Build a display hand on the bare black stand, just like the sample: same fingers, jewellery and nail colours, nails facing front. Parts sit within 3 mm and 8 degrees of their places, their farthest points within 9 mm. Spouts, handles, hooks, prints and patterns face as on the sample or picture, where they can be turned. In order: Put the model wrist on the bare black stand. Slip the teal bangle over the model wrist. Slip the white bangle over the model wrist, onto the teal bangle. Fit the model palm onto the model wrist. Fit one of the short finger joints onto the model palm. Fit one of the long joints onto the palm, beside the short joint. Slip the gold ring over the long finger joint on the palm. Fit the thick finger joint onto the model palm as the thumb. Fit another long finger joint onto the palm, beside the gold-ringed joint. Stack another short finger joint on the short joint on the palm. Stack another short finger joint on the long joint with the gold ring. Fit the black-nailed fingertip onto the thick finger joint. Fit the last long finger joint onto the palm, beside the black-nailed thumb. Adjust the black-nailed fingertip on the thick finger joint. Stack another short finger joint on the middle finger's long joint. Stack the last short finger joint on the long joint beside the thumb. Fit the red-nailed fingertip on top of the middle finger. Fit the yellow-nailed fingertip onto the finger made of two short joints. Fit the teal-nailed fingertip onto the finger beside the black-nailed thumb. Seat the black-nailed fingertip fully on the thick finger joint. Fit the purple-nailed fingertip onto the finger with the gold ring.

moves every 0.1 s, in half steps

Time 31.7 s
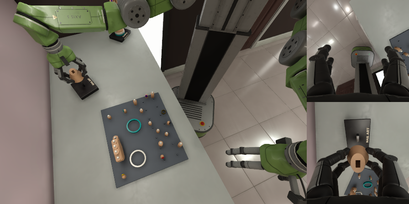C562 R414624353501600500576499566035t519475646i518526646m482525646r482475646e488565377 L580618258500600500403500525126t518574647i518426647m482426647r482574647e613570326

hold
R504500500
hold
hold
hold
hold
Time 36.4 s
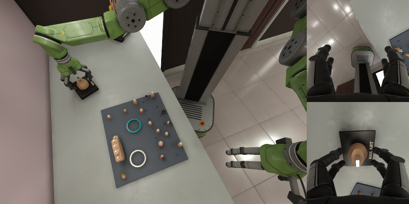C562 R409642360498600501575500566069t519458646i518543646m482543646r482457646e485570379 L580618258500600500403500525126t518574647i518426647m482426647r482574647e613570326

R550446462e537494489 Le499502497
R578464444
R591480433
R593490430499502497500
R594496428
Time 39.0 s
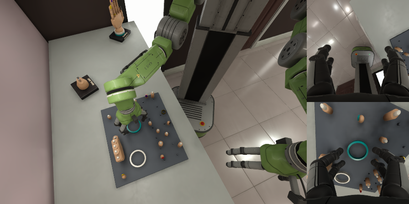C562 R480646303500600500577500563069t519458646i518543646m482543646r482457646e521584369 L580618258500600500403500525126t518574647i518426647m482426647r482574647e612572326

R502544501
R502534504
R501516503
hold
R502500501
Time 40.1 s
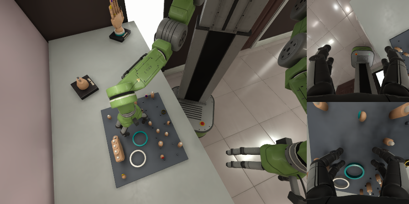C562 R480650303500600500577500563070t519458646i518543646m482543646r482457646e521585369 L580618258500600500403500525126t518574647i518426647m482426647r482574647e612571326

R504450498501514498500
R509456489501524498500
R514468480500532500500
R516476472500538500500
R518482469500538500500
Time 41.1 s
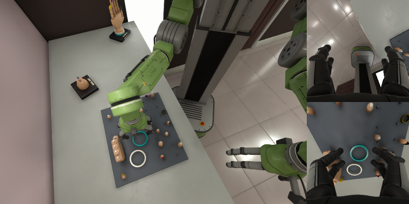C562 R486641292500600500598500518070t519458646i518543646m482543646r482457646e521582361 L580618258500600500403500525126t518574647i518426647m482426647r482574647e612571326

R502510501
R502504501
hold
hold
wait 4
R501500503
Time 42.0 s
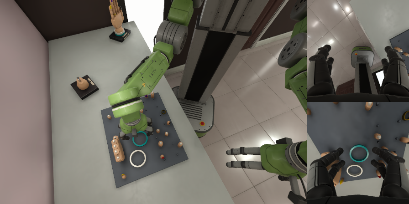C562 R486642292500600500599500517070t519458646i518543646m482543646r482457646e521583361 L580618258500600500403500525126t518574647i518426647m482426647r482574647e612571326

hold
hold
hold
R504514493
R508534486
R510546483502500501500
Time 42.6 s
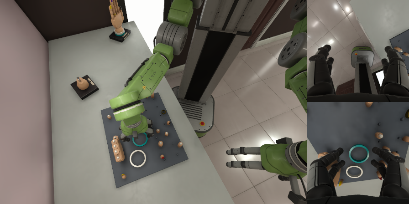C562 R486646291500600500599500517070t519458646i518543646m482543646r482457646e520583360 L580617258500600500403500525126t518574647i518426647m482426647r482574647e612571326

R509548485
R506534490
R503518499
hold
hold
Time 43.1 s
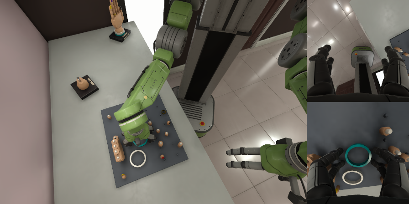C562 R487654288500600501599500517070t519458646i518543646m482543646r482457646e520584358 L580618258500600500403500525126t518574647i518426647m482426647r482574647e612571326

hold
hold
hold
Rt500506500i500494500m500494500r500506500
R503500499t500512500i500489500m500488500r500512500
Ri500488500m500488500r500512500
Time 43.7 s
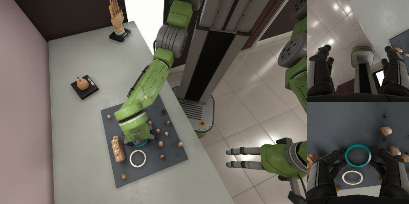C562 R487654288500600501599500517056t519465646i518537646m482536646r482464646e520584358 L580618258500600500403500525126t518574647i518426647m482426647r482574647e612571326

Rt500503500i500495500m500495500r500505500
R501500503t500509498i500485497m500485497r500513498
Rt500518495i500473493m500473493r500525493
Rt500523493i500467490m500467490r500532490
hold
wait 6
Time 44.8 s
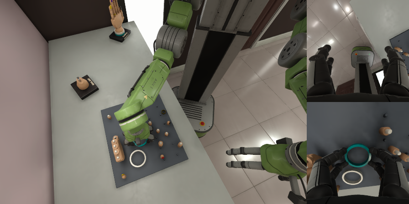C562 R487654288500600500599500517051t519467646i518534646m482533646r482467646e520584358 L580618258500600500403500525126t518574647i518426647m482426647r482574647e612571326

R501490503
R501474503
R498450503
R492430509
R475426527
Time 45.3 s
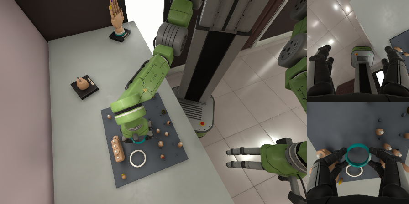C562 R486643289500600500599500517051t519467646i518534646m482533646r482467646e520583359 L580618258500600500403500525126t518574647i518426647m482426647r482574647e612571326

R453436549
R434452563
R423468571
R419480573
R421486574
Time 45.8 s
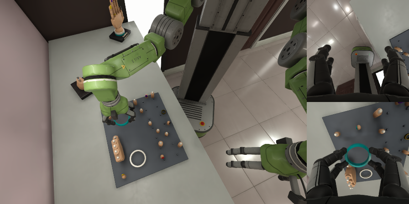C562 R468633306500600500599500517051t519467646i518534646m482533646r482467646e516580366 L580618258500600500403500525126t518574647i518426647m482426647r482574647e612571326

R423486575
R423488575
R423490575502498501500
R422490572
R422490572
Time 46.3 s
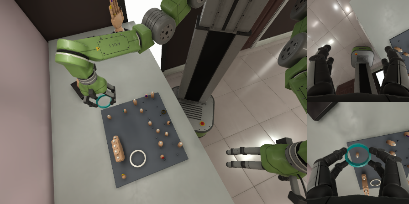C562 R447631326501600500598499518051t519467646i518534646m482533646r482467646e509578371 L580618258500600500403500525126t518574647i518426647m482426647r482574647e612571326

R421488574
R423488575
R423488575
R424490573
R424488573
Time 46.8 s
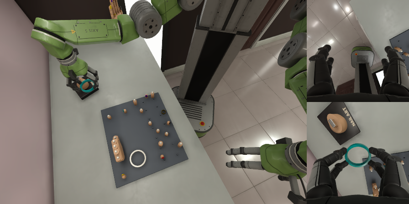C562 R425628345501600500598499518051t519467646i518534646m482533646r482467646e497574375 L580618258500600500403500525126t518574647i518426647m482426647r482574647e612571326

R425490572499498502500
R428494571
R438504561
R458512543
R478516524
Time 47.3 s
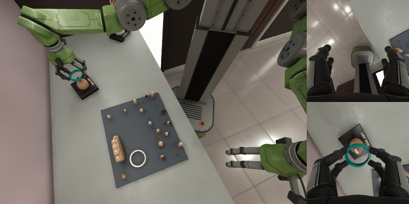C562 R409630360501600500598499519051t519467646i518534646m482533646r482467646e484569379 L580617258500600500403500525126t518574647i518426647m482426647r482574647e613571326

R494514510
R502506501
hold
R502498501502500501500
R502498501
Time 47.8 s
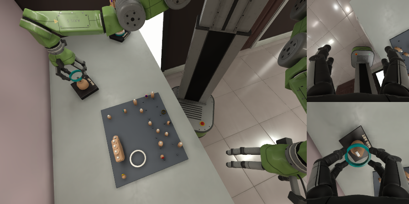C562 R409631361500600501598500519051t519467646i518534646m482533646r482467646e484570380 L580618258500600500403500525126t518574647i518426647m482426647r482574647e613571326

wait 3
R503498502i501469490m501469490r501531490
Ri501469490m501469490r501531490
R503498502i501469490m501469490r501531490
Rt499521494i501469490m501469490r501531490
Ri501469490m501469490r501531490
Ri501469490m501469490r501531490
Ri501469490m501469490r501531490
Ri501469490m501469490r501531490
Ri501469490m501469490r501531490
Ri501469490m501469490r501531490
Ri501469490m501469490r501531490
Ri501469490m501469490r501531490
Ri501469491m501469490r501531490
Ri501469491m501469490r501531490
R504498500i501469490m501469490r501531490
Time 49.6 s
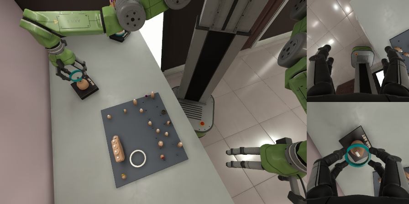C562 R409632360500600501598500519051t519467646i518534646m482533646r482467646e484570379 L580618258500600500403500525126t518574647i518426647m482426647r482574647e613571326

R503504499i502469490m501469490r501531490
R501514498i502469490m502469490r502531490
R501526498498498499500i502469491m502469490r502531490
R502536501i502469491m502469490r502531490
R502544501499500502500i502469491m502469490r502531490
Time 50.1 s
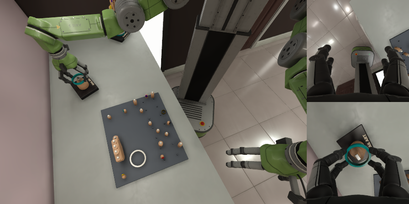C562 R409638360501600500598499519051t519467646i518534646m482533646r482467646e483571379 L580618258500600500403500525126t518574647i518426647m482426647r482574647e613571326

R502552501i502469490m502469490r502531490
R503554502i502469490m502469490r502531490
R503548502i502469491m502469490r502531490
R503532502i502469491m502469490r502531490
R502516501i502469491m502469490r502531490
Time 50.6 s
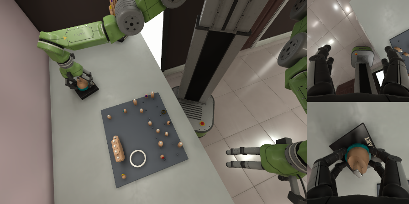C562 R409650360500600500598500519051t519467646i518534646m482534646r482467646e482574379 L580618258500600500403500525126t518574647i518426647m482426647r482574647e613571326

Ri502469491m502469490r502531490
Ri502469491m502469490r502530490
Ri502469491m502469490r502531490
Ri502469491m502469490r502531490
Rt499516496i501476494m501476494r501524494
Rt500506499i500492499m500491499r500508499
Rt500499500i500501500m500501500r500499500
Rt500499500m500501500r500499500
Rt500499500i500502500m500502500r500499500
Rt500498500i500502500m500502500r500498500
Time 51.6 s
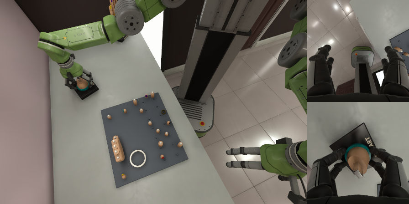C562 R409650360500600500598500519056t519464646i518536646m482535646r482465646e482573379 L580618258500600500403500525126t518574647i518426647m482426647r482574647e612571326

Rt500495500i500506500m500506500r500495500
Rt500492500i500508500m500509500r500491500
Rt500494500i500509500m500509500r500491500
Ri500508501m500508501r500492501
R504498500m500506501r500494501
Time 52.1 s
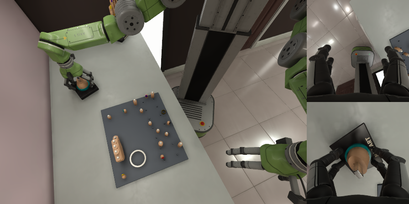C562 R409650360500600500598500519071t519457646i518544646m482544646r482456646e482574379 L580618258500600500403500525126t518574647i518426647m482426647r482574647e612571326

R504482500i500504501
R503462502i500502500m500502500r500498500
R502440501t499500501i500498500m500497500r500503500
R509432496500498500500i500496500m500496500r500504500
R532436470500490500500
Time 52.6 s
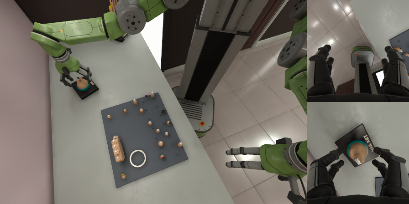C562 R409640359499600500598501520073t518457647i518546647m482545647r482455647e484572379 L580618258500600500403500525126t518574647i518426647m482426647r482574647e613571326

R555448442501484498500
R568464424501482498500
R572476417501482498500e541498473 Le498502499
R575484417498480499500
R574486418498480499500
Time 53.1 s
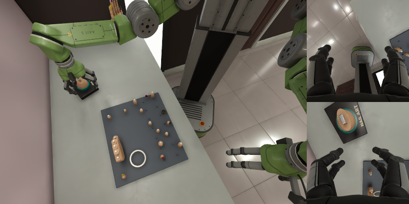C562 R425631340499600500594501535071t518457647i518544647m482544647r482456647e496573373 L580618258500600500403500525126t518574647i518426647m482426647r482574647e612571326

R575488421499482497500
R574486418498482499500
R574490418498480499500
R574490418500480500500
R574490418500482500500
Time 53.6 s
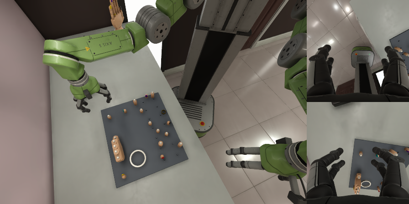C562 R444629318499600500586500551071t518457647i518544647m482544647r482456647e505574367 L580618258500600500403500525126t518574647i518426647m482426647r482574647e612572326

R574488418498482499500
R574488418498482499500
R574490418498482499500
R574490418498482499500
R572490417498480499500
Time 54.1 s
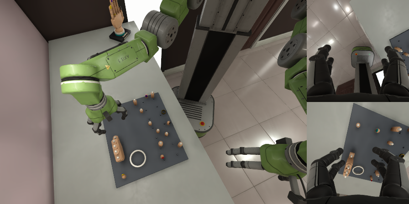C562 R463626296500600500576500565071t518457647i518544647m482544647r482456647e510573358 L580618258500600500403500525126t518574647i518426647m482426647r482574647e612572326

R572494417500480500500
R572496417500482500500
R572502417498482499500
R569512420498482499500
R553536438498482499500
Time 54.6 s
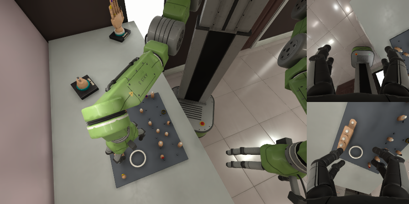C562 R482627274500600501564500577071t518457647i518544647m482544647r482456647e514569344 L580618258500600500403500525126t518574647i518426647m482426647r482574647e612572326

R534558458498484499500
R517564480
R505554496
R500536504497500501500
R500518504
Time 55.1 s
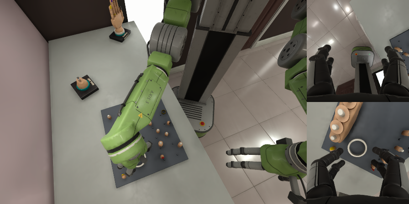C562 R487641267500600501558499581071t518457647i518544647m482544647r482456647e515570339 L580618258500600500403500525126t518574647i518426647m482426647r482574647e612572326

hold
R501500503
hold
hold
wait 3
R500498504
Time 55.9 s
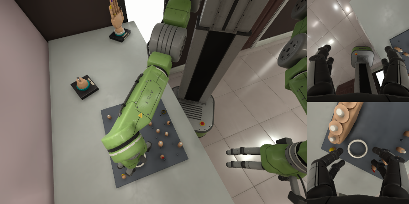C562 R486642267500600500558500581071t518457647i518544647m482544647r482456647e515570339 L580618258500600500403500525126t518574647i518426647m482426647r482574647e612572326

hold
hold
hold
R500516500
R499536502
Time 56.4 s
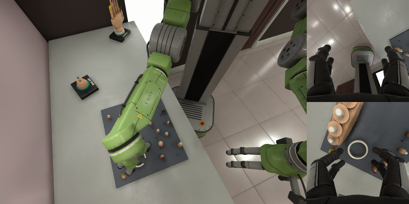C562 R486645268500600500558500581071t518457647i518544647m482544647r482456647e515571339 L580618258500600500403500525126t518574647i518426647m482426647r482574647e612572326

R501548503
R501546503
R501532503
R501516503
R502504501
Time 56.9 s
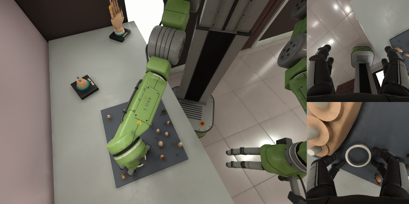C562 R486653267500600500558500581071t518457647i518544647m482544647r482456647e514571337 L580618258500600500403500525126t518574647i518426647m482426647r482574647e612572326

hold
hold
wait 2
R502498504t500505500i500495500m500495500r500505500
R502500504t500511500i500489500m500489500r500511500
Rt500511500i500488500m500488500r500512500
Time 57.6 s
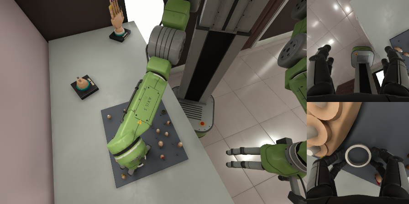C562 R486654267500600500558500581058t518464647i518538647m482538647r482462647e514571337 L580618258500600500403500525126t518574647i518426647m482426647r482574647e612572326

Rt500502499i500496499m500497499r500503499
R503500502t500509498i500486497m500486497r500513497
Rt500518495i500474493m500474493r500526493
Rt500525493i500467490m500466490r500534490
hold
Rm500468490r500532490
R502494504
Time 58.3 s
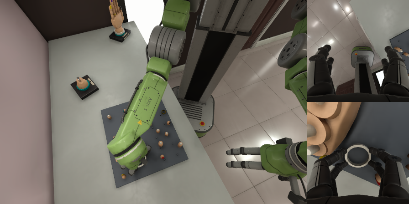C562 R486654267500600500558500581051t518467646i518534646m482534646r482466646e514571337 L580618258500600500403500525126t518574647i518426647m482426647r482574647e612572326

R502480504
R501462503
R504440500
R505424503500498500500
R497412517
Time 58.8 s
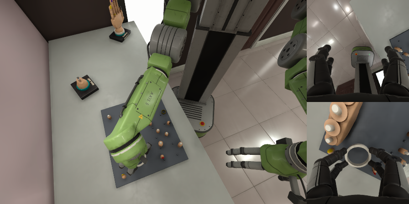C562 R487642267500600500558500581051t518467646i518534646m482534646r482466646e515571340 L580618258500600500403500525126t518574647i518426647m482426647r482574647e612572326

R483408536
R465414556
R447426569
R438440577
R433450581
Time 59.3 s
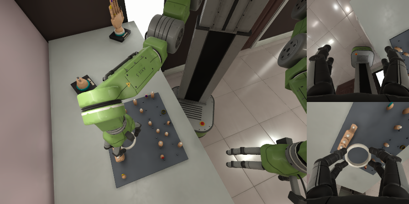C562 R476622282500600499558501582051t518467646i518534646m482534646r482466646e513570350 L580618258500600500403500525126t518574647i518426647m482426647r482574647e612572326

R432460583503498499500
R429466584
R428472585
R427478587
R426486589
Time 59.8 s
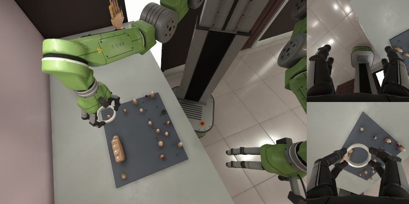C562 R458614303500600499557500582051t518467646i518534646m482534646r482466646e508568360 L580618258500600501403500525126t518574647i518426647m482426647r482574647e612572326

R427492587
R427498587502498501500
R428502585
R428508585
R428512585
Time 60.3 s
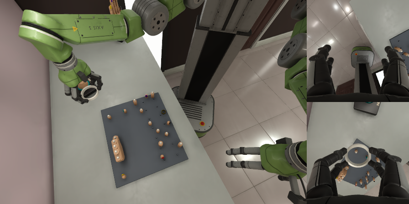C562 R438614326501600500556500583051t518467646i518534646m482534646r482466646e501566369 L580618258500600500403500525126t518574647i518426647m482426647r482574647e612572326

R428518585
R429520584
R430526582
R431532580
R436538576499498502500
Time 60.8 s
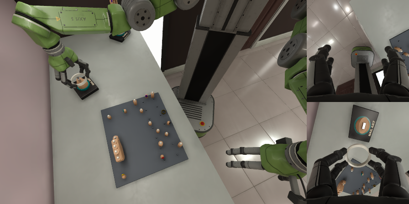C562 R419621348501600500556499583051t518467646i518534646m482534646r482466646e490566375 L580618258500600500403500525126t518574647i518426647m482426647r482574647e612572326

R442538570
R457536553
R471532536
R488524516
R497512505
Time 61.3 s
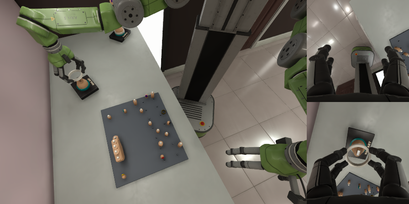C562 R408631360501600499555500583051t518467646i518534646m482534646r482466646e483566379 L580618258500600500403500525126t518574647i518426647m482426647r482574647e613572326

R503504499
hold
hold
hold
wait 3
R504498500
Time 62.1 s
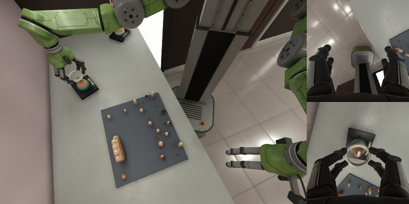C562 R408631360500600500555500583051t518467646i518534646m482534646r482466646e483567379 L580618258500600500403500525126t518574647i518426647m482426647r482574647e612572326

hold
hold
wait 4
R505504503
R507512504500502500500
R505522503
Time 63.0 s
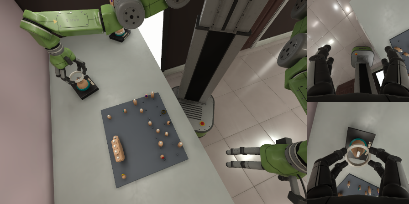C562 R409633360500600500556500583051t518467646i518534646m482534646r482466646e483568379 L580618258500600500403500525126t518574647i518426647m482426647r482574647e612572326

R503528502
R502538501
R502546501
R502548501
R503544502
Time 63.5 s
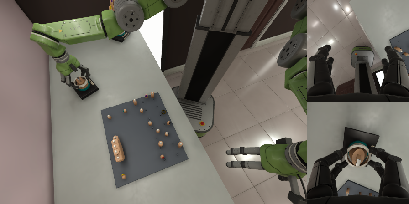C562 R409644360501600500556500583051t518467646i518534646m482534646r482466646e482570379 L580618258500600500403500525126t518574647i518426647m482426647r482574647e612572326

R502528501
R503514502
hold
hold
hold
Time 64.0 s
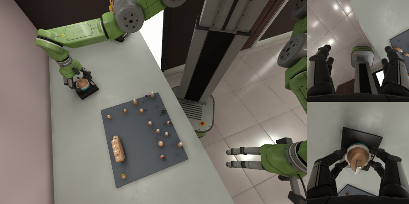C562 R409648360500600500556500583051t519467646i518534646m482534646r482467646e482571379 L580618258500600500403500525126t518574647i518426647m482426647r482574647e612572326

hold
Rt500511498i501483497m501483497r501517497
Rt500499500i500499500m500499500r500501500
Ri500501500m500501500r500499500
R502502501t500499500i500501500m500501500r500499500
Rt500499500i500502500m500501500r500499500
Rt500498500i500502500m500502500r500498500
Rt500492500i500507500m500507500r500493500
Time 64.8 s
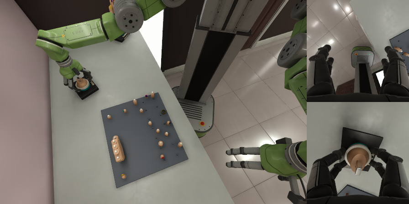C562 R408649360501600500556500583058t519464646i518537646m482537646r482463646e482571379 L580618258500600500403500525126t518574647i518426647m482426647r482574647e612572326

Rm500508500r500493500
Rt500495500i500504500m500505500r500495500
R503496502
R503486502
R502470501m500499500
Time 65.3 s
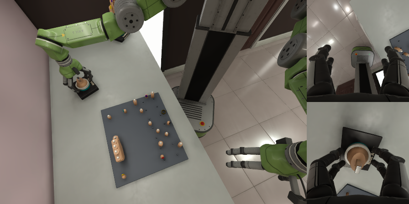C562 R409647360500600500556500583069t519457646i518542646m482543646r482458646e482571379 L580618258500600500403500525126t518574647i518426647m482426647r482574647e612572326

R504452498
R510438494500502500500
R522436476500508500500
R539446446500514500500
R554458425500516500500
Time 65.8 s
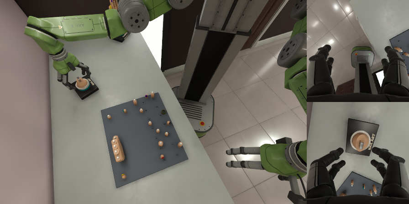C562 R414633352499600499562501579069t519458646i518542646m482542646r482458646e487570377 L580617258500600500403500525126t518574647i518426647m482426647r482574647e612572326

R559466416501518498500
R562472416501518498500
R562476416500518500500
R561480417498518499500
R561480417498518499500
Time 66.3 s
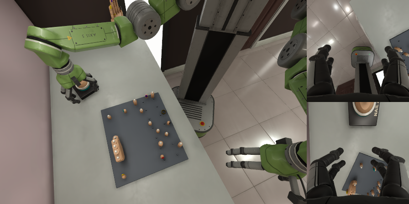C562 R429627329499600500574500567069t519458646i518542646m482542646r482458646e496571370 L580618258500600500403500525126t518574647i518426647m482426647r482574647e612572326

R560480415498518499500
R561484413501518498500
R563486414501518498500
R562484416500516500500
R562486416498516499500
